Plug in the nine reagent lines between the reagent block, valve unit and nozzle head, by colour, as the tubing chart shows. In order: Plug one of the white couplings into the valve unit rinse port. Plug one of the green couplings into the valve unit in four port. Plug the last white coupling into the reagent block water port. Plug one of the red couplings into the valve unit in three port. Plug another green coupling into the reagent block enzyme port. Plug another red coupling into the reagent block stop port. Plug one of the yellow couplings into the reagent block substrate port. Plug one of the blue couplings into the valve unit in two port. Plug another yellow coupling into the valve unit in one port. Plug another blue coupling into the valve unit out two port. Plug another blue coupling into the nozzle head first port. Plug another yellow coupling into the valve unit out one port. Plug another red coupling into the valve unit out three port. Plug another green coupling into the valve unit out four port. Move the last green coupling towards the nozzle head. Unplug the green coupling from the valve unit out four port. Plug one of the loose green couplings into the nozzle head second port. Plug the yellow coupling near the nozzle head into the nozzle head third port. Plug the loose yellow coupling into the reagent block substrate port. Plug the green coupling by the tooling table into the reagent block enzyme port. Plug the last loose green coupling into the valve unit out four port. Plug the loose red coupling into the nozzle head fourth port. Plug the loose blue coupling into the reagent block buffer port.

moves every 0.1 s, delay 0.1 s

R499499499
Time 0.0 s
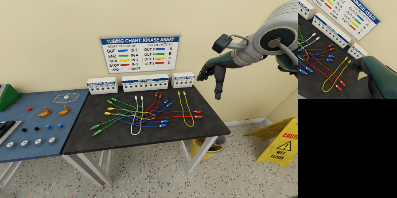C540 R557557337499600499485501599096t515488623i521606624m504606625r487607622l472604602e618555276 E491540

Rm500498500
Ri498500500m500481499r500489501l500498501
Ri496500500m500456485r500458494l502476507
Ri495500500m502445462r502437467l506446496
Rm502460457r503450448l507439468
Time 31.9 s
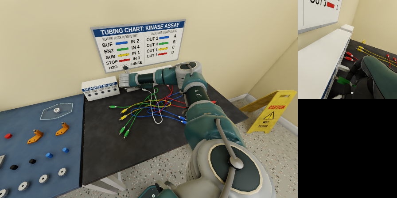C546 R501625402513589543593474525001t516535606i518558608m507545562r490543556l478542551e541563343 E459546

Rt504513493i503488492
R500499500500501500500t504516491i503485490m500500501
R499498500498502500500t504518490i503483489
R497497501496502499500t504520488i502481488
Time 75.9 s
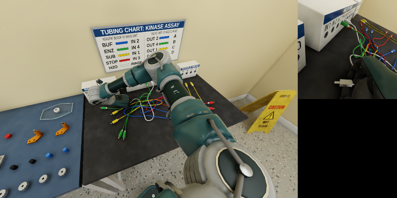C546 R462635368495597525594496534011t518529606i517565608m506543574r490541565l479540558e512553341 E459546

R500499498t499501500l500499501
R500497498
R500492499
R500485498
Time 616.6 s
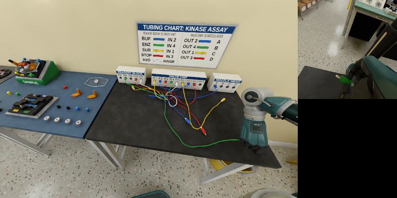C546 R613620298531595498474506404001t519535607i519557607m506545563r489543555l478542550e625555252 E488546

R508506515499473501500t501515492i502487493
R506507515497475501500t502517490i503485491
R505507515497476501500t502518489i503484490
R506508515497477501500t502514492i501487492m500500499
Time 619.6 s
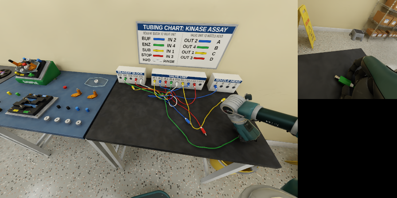C546 R621634315522597513559497419008t518530607i520561607m506545563r489543555l478542550e623557262 E488546

Rm500499506r500499504l500499503
Ri498502500m500500506r501498507l501498506
Ri499501501m500500506r500500504l501499503
Rm500500505r500500502
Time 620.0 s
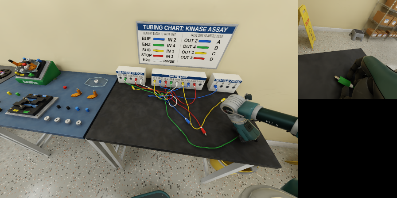C546 R621634315522597513559497419010t518529607i518565607m506544570r490541562l478540556e623557262 E488546

R499496498m500499504r500500502l501499503
R499490498
R500481499r500500502
R500474499m500500501r500500502l500500502e502500492
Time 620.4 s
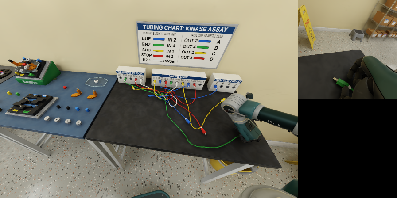C546 R621630315522597513559497419010t518529607i518565608m506543573r490541564l479539558e624557260 E488546

R498475499e502500493
R496481500r500499501e501500497
R495486502r500499501e500499499
R495488502500499501500e500500501
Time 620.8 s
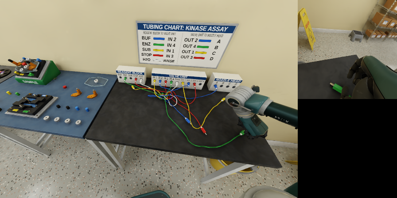C546 R620621316522597513559497419010t518529607i518565608m506543574r490541565l479539560e624556258 E488546

R495488501
R495488501
R494489502501500501500
R493494503
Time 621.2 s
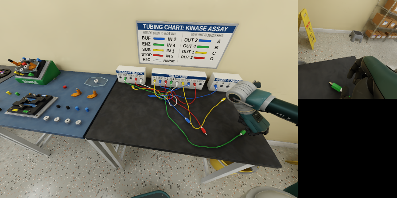C546 R618616317520597513560498420010t518529607i518565608m506543574r490540566l479539560e624556259 E488546

R493497502500499501500
R493498502500499501500
R493498502500499502500
R493499502e500498503
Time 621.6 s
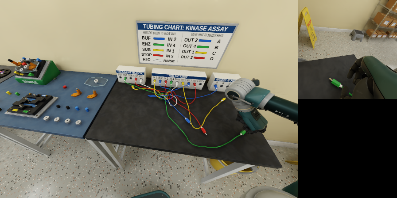C546 R615616318518597514561500421010t518529607i518565608m506543574r490540566l479539560e624556260 E488546

R493499502501500501500e500499503
R493498502501500501500e500500503
R493498502500499502500e500501502
R493498502e500501503
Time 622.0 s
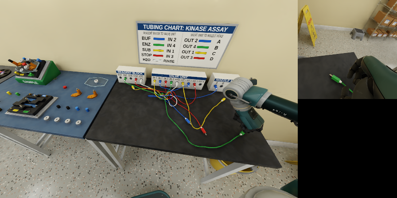C546 R612616320516598514561501421010t518529607i518565608m506543574r490540566l479539560e623556262 E488546

R493498502500500501500e500501502
R493498502501500501500e500501502
R493498502501499501500e500502501
R494498502500499501500e500502501
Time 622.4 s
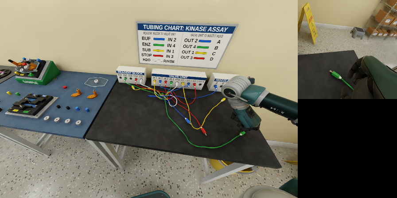C546 R610615321514598515562503422010t518529607i518565608m506543574r490540566l479539560e623556263 E488546

R494498502500500502500e500502501
R492498503500500502500e500503501
R480496509500498504500e498505508
R464494518501496507500e493501524
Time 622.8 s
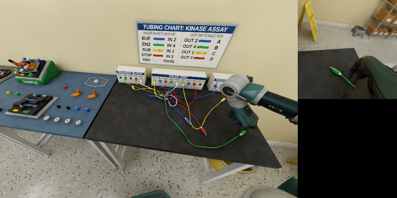C546 R605615323510598516563506423010t518529607i518565608m506543574r490540566l479539560e622557266 E488546

R452492524501495509500
R448492526501495510500
R448492526501494511500
R449492526501494512500
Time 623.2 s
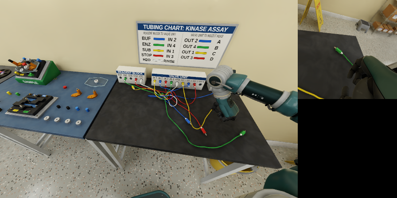C546 R584612334495598517567516428010t518529607i518565608m506543574r490540566l479539560e616557281 E488546

R449494525501494511500
R448496525500493511500
R448500524499493510500
R447505523498494509500
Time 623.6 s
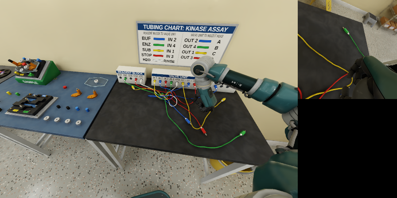C546 R561610346478596515570527434010t518529607i518565608m506543574r490540566l479539560e607558295 E488546

R447507522497494509500
R447508521497493509500
R447508521497493509500
R447508521497493509500
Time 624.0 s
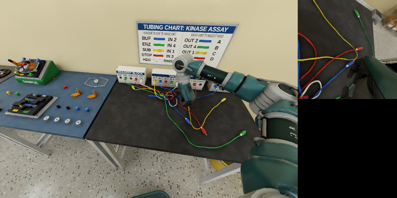C546 R538614355465593507573532439010t518529607i518565608m506543574r490540566l479539560e592561309 E488546

R451510521497493508500
R462511517498495507500
R480507508500497505500
R495501501501499502500
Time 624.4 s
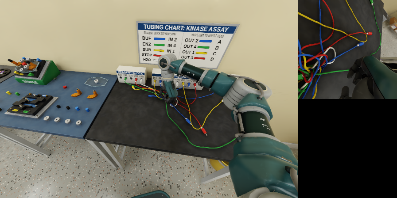C546 R522618362455589501574538444010t518529607i518565608m506543574r490540566l479539560e580564316 E488546

hold
hold
hold
hold
hold
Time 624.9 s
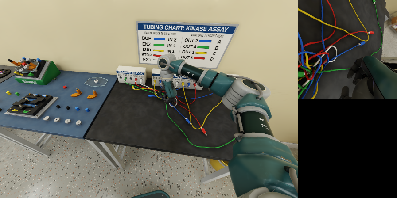C546 R522618362455589501574538444010t518529607i518565608m506543574r490540566l479539560e580564316 E488546

hold
hold
R499499499
R498498499
R497498498
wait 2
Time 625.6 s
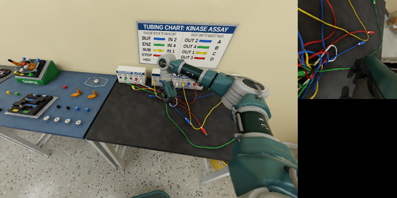C546 R522617362455589502574538444010t518529607i518565608m506543574r490540566l479539560e580564316 E488546

hold
R506494489501502497500e509490496
R514487477502505494500e518478492
R523481463504508490500e529471485
R529481453504510488500
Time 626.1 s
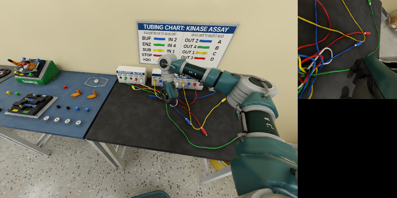C546 R526614356460592506573535441010t518529607i518565608m506543574r490540566l479539560e587557312 E488546

R532485449504511487500e531478476
R531491451503510486500e527477477
R524495461502508489500e519486482
R516499472501505492500
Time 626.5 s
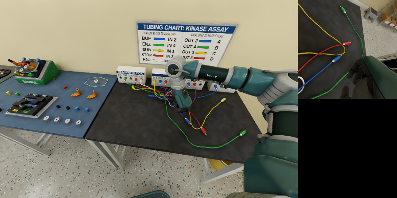C546 R540609336480597516569526433010t518529607i518565608m506543574r490540566l479539560e599549303 E488546

R508501485500503495500
hold
hold
R499499499
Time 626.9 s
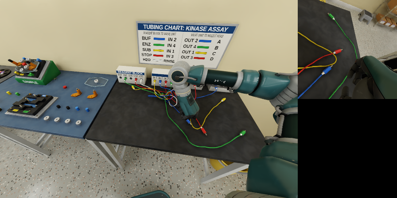C546 R543609331486597518568522430010t518529607i518565608m506543574r490540566l479539560e600549302 E488546

hold
hold
R500500499
R502500499
R502500498
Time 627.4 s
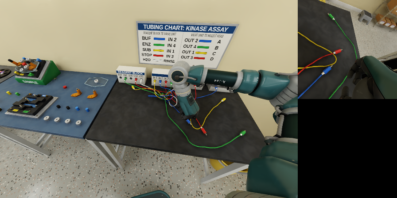C546 R544609331486597517568522430010t518529607i518565608m506543574r490540566l479539560e601549302 E488546

hold
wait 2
B500499500
B499492500
B499483500
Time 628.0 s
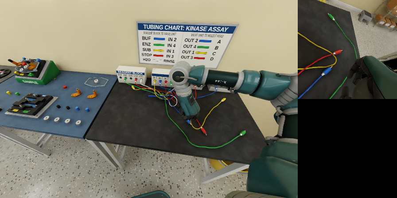C546 R544609331486597517568522430010t518529607i518565608m506543574r490540566l479539560e602549301 E488546

B499473500
B499465500
B499458500
B499454500
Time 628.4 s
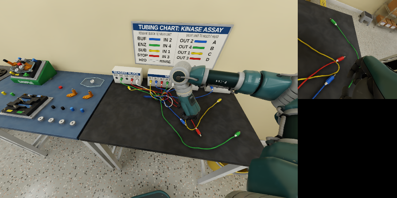C546 R545609331486597517568522430010t518529607i518565608m506543574r490540566l479539560e604549302 E488546

B499453500
B499454500
B499456500
R498499499 B499461501
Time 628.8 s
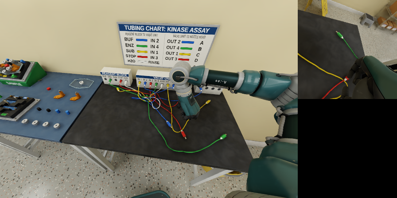C546 R544609331486597517568522430010t518529607i518565608m506543574r490540566l479539560e603549302 E488546

B500467501
B500475500
B500484500
hold
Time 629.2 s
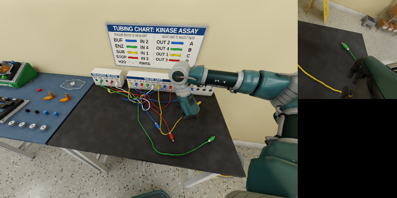C546 R544609331486597517568522430010t518529607i518565608m506543574r490540566l479539560e600549302 E488546

hold
hold
hold
hold
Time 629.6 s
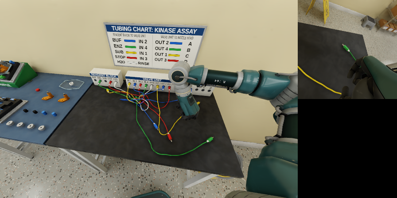C546 R544609331486597517568522430010t518529607i518565608m506543574r490540566l479539560e601549302 E488546

hold
hold
hold
R505499490501502497500
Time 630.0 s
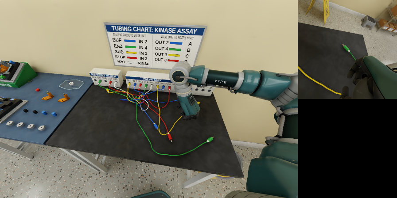C546 R544609331486597517568522430010t518529607i518565608m506543574r490540566l479539560e601549301 E488546

R512500480502503494500e509496490
R519504469502505492500e513494485
R523508462502507490500e516499482
R526514458503507488500
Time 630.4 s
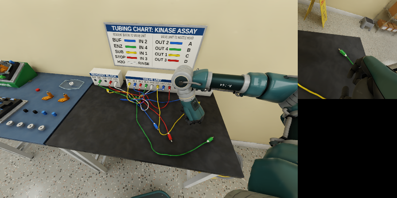C546 R551610322496598520566518427010t518529607i518565608m506543574r490540566l479539560e606548296 E488546

R526519458503507487500
R523522462502506488500
R520522468501505490500
R514519476500504493500
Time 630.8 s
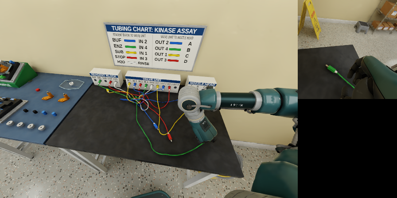C546 R562618306515596524561510422010t518529607i518565608m506543574r490540566l479539560e611553290 E488546

R509513483500503495500
R504507491
R501502496
hold
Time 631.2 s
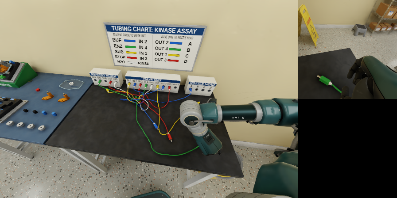C546 R566623300522595523559506420010t518529607i518565608m506543574r490540566l479539560e611555289 E488546

hold
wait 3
R499500500
hold
hold
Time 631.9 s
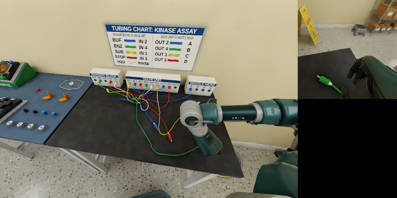C546 R566623300522595523559506420010t518529607i518565608m506543574r490540566l479539560e611555289 E488546

hold
R506503505500502500500
R514507513500504500500
R519512518501505500500
R519515518501505500500
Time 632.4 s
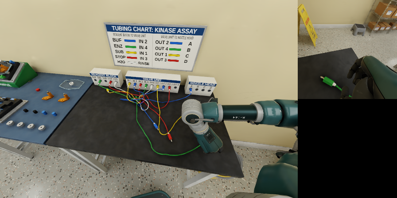C546 R570626304522595522556506417010t518529607i518565608m506543574r490540566l479539560e613555286 E488546

R512517511
R503517504500501500500e498501504
R499514500
R499509499
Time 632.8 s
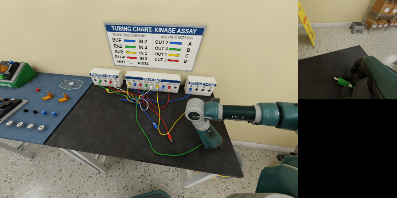C546 R575633309523595521553506415010t518529607i518565608m506543574r490540566l479539560e613556287 E488546

R499505498
Ri499500500
hold
hold
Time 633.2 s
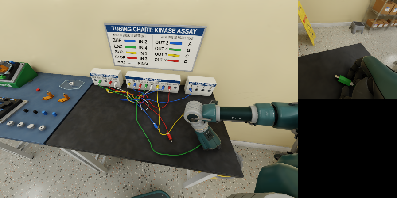C546 R575635308523595521553506415009t518529607i518564607m506543574r490540566l479539560e613557287 E488546

Rt499505500i500496501
R499501499
hold
hold
Rt501505496i501494497m500500499r500500499l500500499
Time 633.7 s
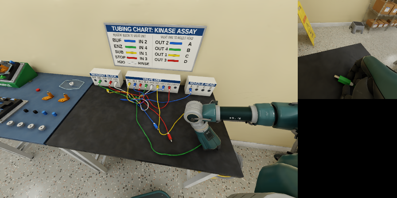C546 R575635308523595521553506415004t517533607i518561607m506543574r490540566l479539560e613557287 E488546

Rt502513492i503487493m500500497r500500497l501500497
Rt503518488i504482489
Rt502516491i502486492m500500497r500500497l501501497
Rt502513494i501489496m500500497r500500497l501500497
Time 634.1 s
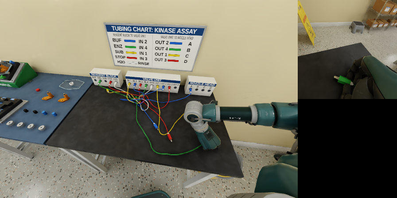C546 R575635308523595521553506415000t518535605i520558605m506543571r490540563l479539557e613557287 E488546

R499500499t501511495m500500497l500500498
Rt501507496i499493497m500500497r500500497l500500498
Rt502509495i499491496m500500497l500500498
Rt502512493i500489494m500500497r500501497l500501498
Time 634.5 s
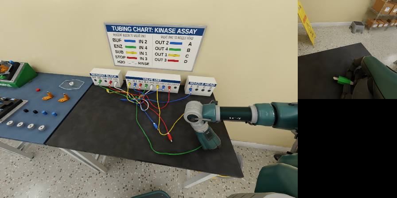C546 R575635309523595522553506415001t517535606i520558606m506543568r490540560l479539554e613557287 E488546

Rt503515492i502488494m500500497l500501498
Rt503516491i503486493r500501498
Rt503518489i503485491m500501498r500501499l500501499
Rt503519488i504484490l500501499
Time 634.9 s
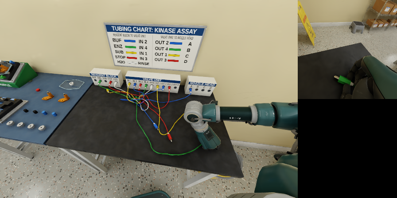C546 R575635309523595521553506415001t518535606i519557606m506544564r490541557l479540552e613557287 E488546

Rt503521488i504483490m500501499r499501499
Rt503520488r499501499
R499499499
R499493499
